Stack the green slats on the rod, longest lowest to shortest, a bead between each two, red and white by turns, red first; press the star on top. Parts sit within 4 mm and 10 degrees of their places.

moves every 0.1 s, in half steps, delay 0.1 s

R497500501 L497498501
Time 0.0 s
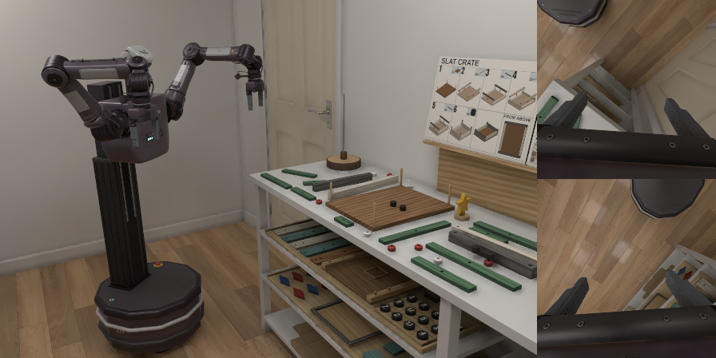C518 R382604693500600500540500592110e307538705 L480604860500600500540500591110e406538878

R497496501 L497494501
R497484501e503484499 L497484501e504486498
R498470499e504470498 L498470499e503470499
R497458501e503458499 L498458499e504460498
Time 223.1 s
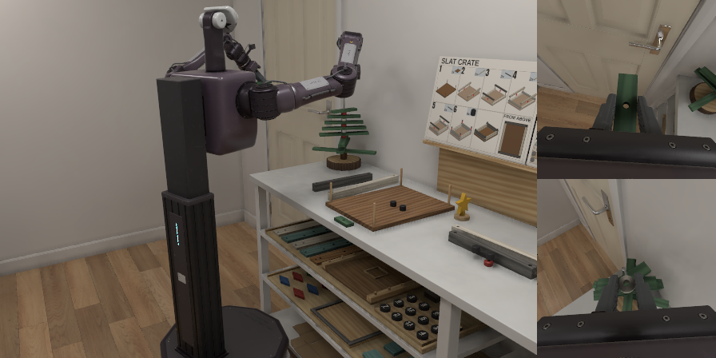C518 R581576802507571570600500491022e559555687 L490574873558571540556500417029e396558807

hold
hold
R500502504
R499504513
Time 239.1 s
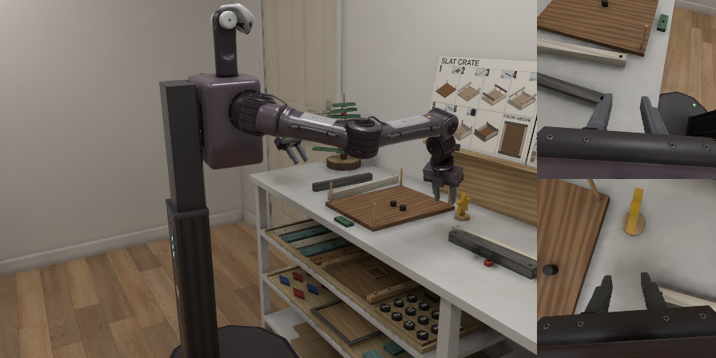C518 R634645623522594526576500435040e554578568 L526637724544571444421500438039e423565774

B499486489
B498472477
B497459467
B496450460
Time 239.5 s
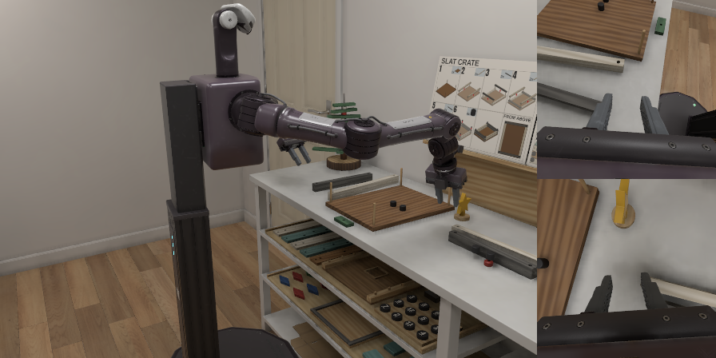C518 R634645613523594525574499433040e553578559 L530637718542570442419500441039e429565769

B495447458
B495449460
B496457465
B497468474
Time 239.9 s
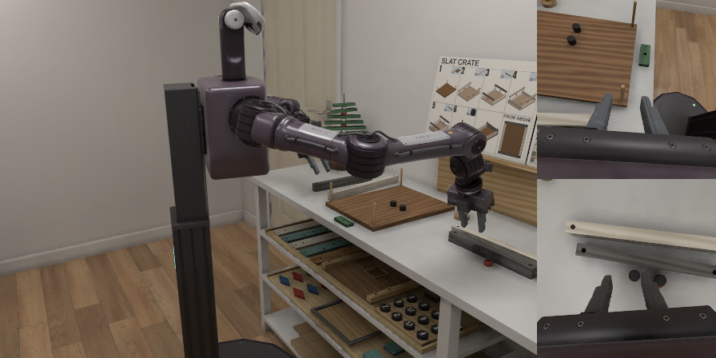C518 R635646565526594523565501424040e547578525 L545636683534571438412500452039e450565749

B499482485
hold
hold
hold
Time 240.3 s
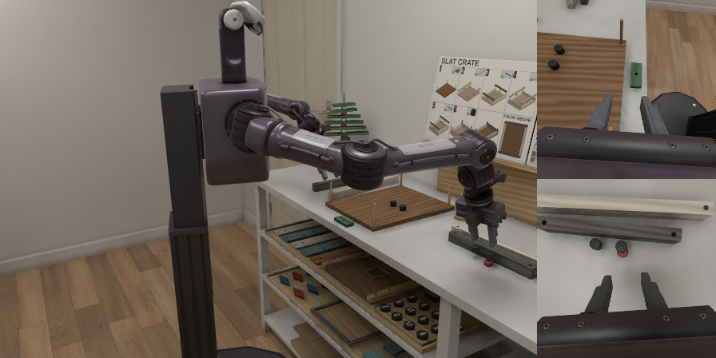C518 R633646547527594521561501421040e544578511 L549636669531571437410500456039e458565739

hold
hold
hold
hold
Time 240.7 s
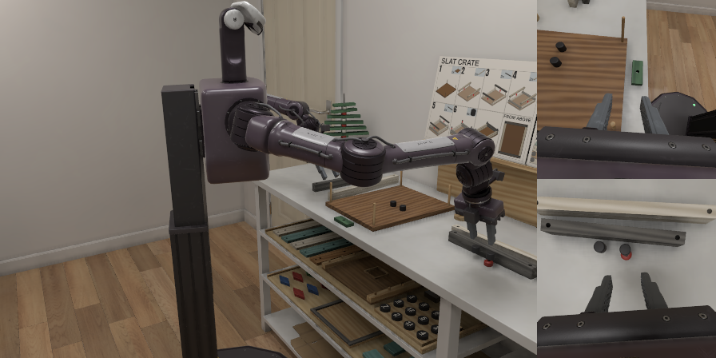C518 R633646549527594521561500421040e544578512 L548637670531570436410500456039e458565740

hold
hold
hold
R497512501 L499506486
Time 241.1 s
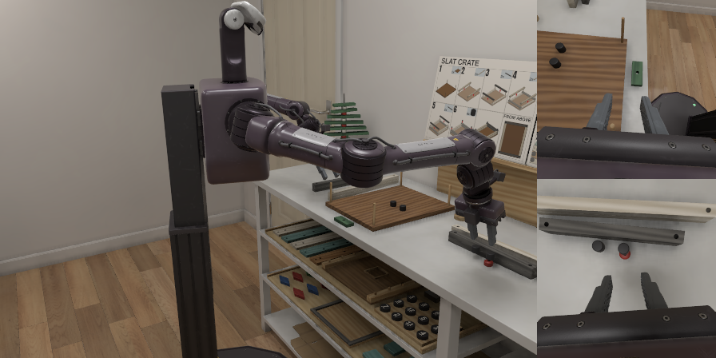C518 R633646549527594521561500421040e544578512 L549637670531571436410500456039e458565740

R498526503 L501516470
R500534504 L505532447
R500530504500498500500 L510544430
R498518503 L510548421
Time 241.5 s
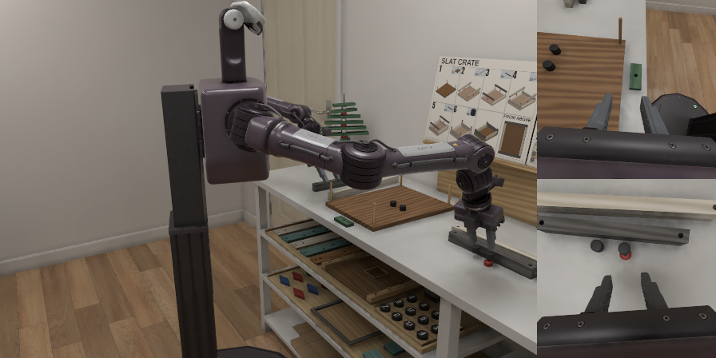C518 R633650549527594521561500421040e544580513 L549641664531571436410500456039e463568740

L508546424
L503534442
L500520463
L499508486
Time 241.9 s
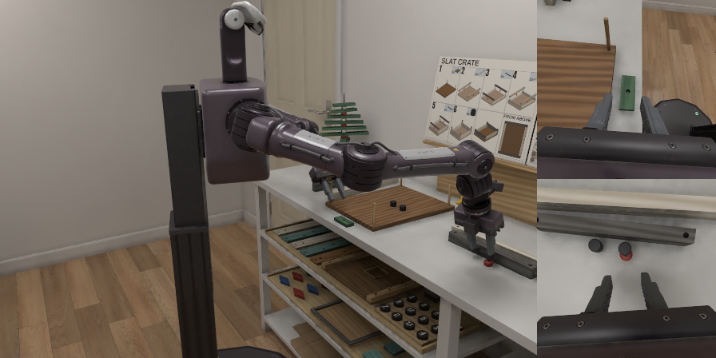C518 R633653550527594521561500421040e544580513 L552650648531571436410500456039e475578739

L498502496
hold
hold
R502504504 L500504496
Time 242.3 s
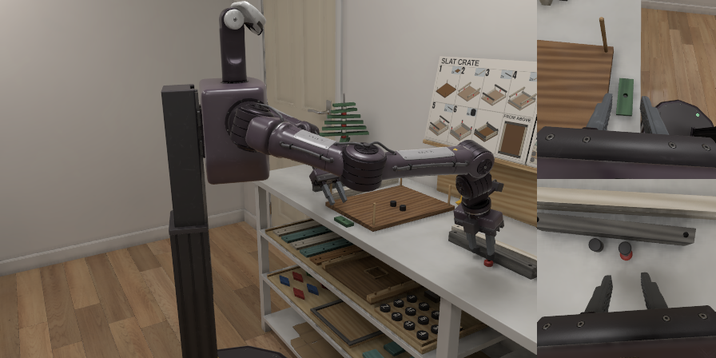C518 R633653550527594521561500421040e544580513 L552652646531571436410500456039e477579738

R509512508500498500500 L504512489
R519526515500494500500 L511526476
R527536522498492499500 L515536469
R525542521498494499500 L513542473500498500500
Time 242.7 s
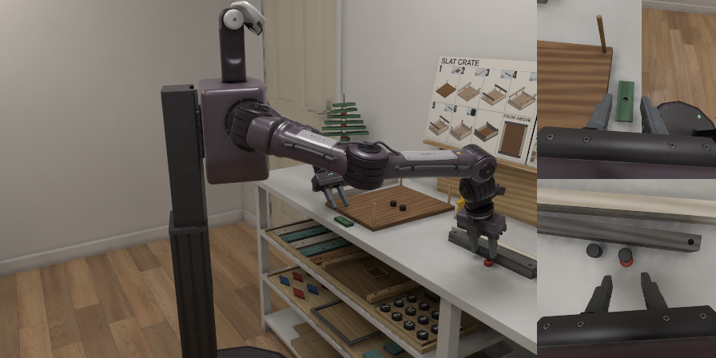C518 R637657552526594522564500423040e547581517 L554656642531571436410500456039e480582737

R517542514501496498500 L508544482
R505532507 L501534489
R499520502 L498522496
R496510500
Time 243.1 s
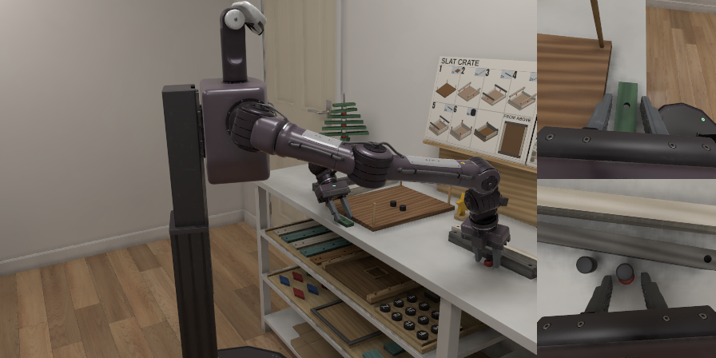C518 R641666555526594523566500425040e551584527 L556665639531570436410500455039e485589734

hold
hold
R496498500500500500460 L500500500500500500461
hold
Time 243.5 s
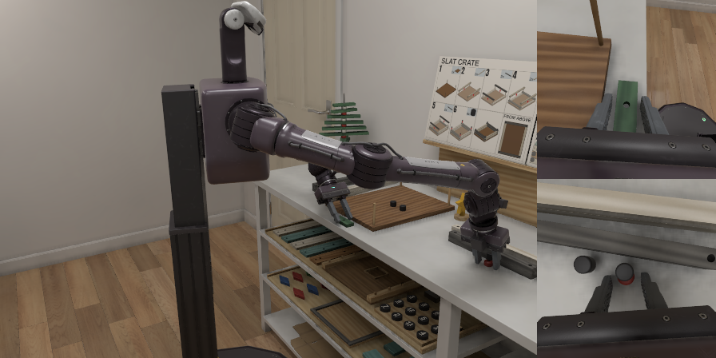C518 R640667555526594523566500425040e551584528 L556665639532571437411500455039e485589734

hold
hold
hold
hold
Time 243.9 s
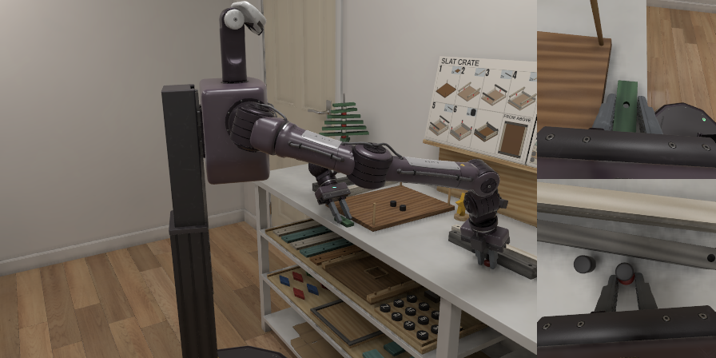C518 R640667555526594523566500425023e551584528 L556666639531571436410500455029e485589734

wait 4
R495496502
hold
hold
hold
R488498498 L497484501
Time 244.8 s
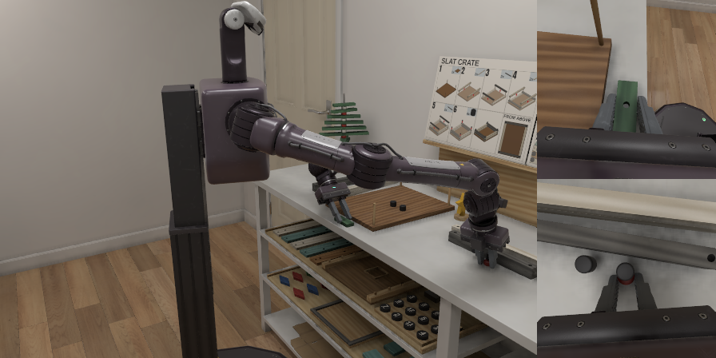C518 R640667555526594523566500425022e551584527 L556666639531571436410500455029e485589734

R477496496 L498468499
R472494493 L501444498
R472494493 L506422497500498500500
R480486495 L527412497500494500500e520472502
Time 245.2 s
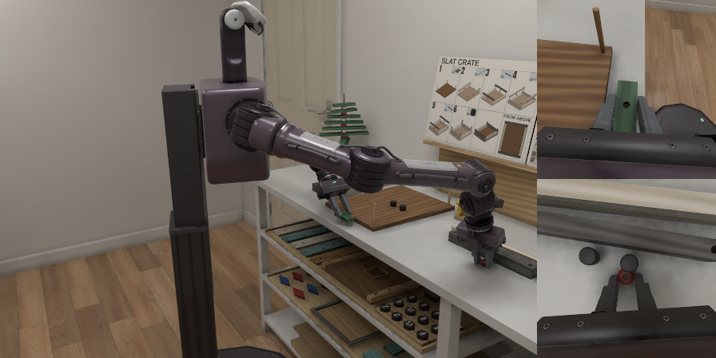C518 R637666554526594523566500425022e548585521 L556659639532570436411500455029e484587735

R491470500 L548412493500490500500
R499444502 L563416490500486500500
R497422501 L569420491500484500500
R492406498499506502500 L569422491500484500500
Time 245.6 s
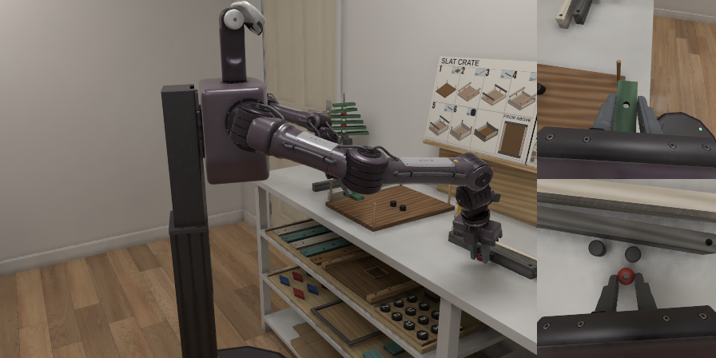C518 R635660554526594523566500425022e546583517 L566640637536571439414500449029e490582735

R488400498499512502500 L569420488501484498500
R483398493500520500500 L569420488501484498500
R479398493500526500500 L569422491500484500500
R479396493500528500500e494444483 L569422491500484500500
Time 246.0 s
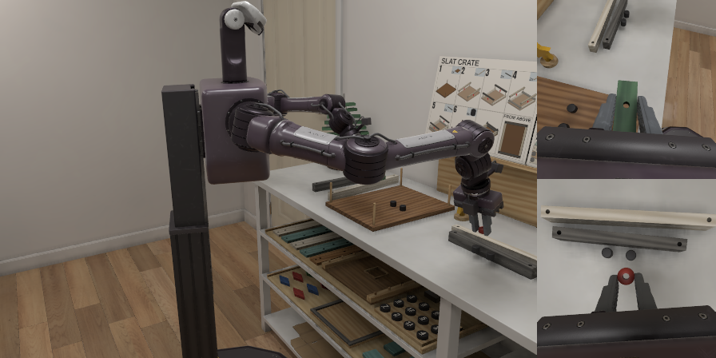C518 R633639553528594520559500419022e545575512 L582623635543571444421500439029e502579730

R479398493500530500500e497430489 L571420492501484498500e564466460
R477398492499530502500e494430494 L568422493501484498500
R476400493499528502500e494424499 L568422493500484500500
R476400493500530500500e491408504 L568422493500484500500
